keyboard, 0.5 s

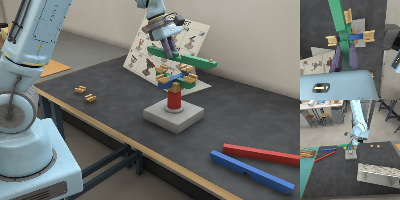R 66 303 933, 36 89 -27, -62 1 -78, 17. Base. Camera 1352, 0 45 90, 100 0 0

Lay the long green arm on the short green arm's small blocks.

> a10 f23 w7 e3 x8
